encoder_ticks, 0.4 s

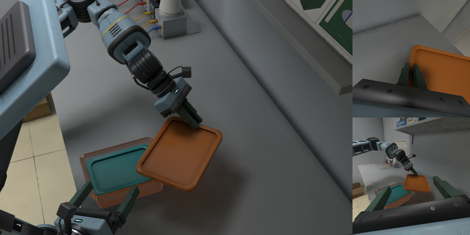R joints 56 29 5 140 -92 70 -28, 425 -138 1065, 40 91 -7, 87 -36 32, 110. L joints 147 48 -116 111 -111 42 49, 623 179 947, 64 -32 -70, -44 -90 0, 13. Torso joints 329. Camera 558 -712 1842, 1 71 -70, 100 -1 0
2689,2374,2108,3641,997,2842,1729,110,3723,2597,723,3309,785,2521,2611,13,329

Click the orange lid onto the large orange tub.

2687,2374,2108,3641,996,2842,1728,110,3721,2672,709,3346,976,2431,2270,0,330
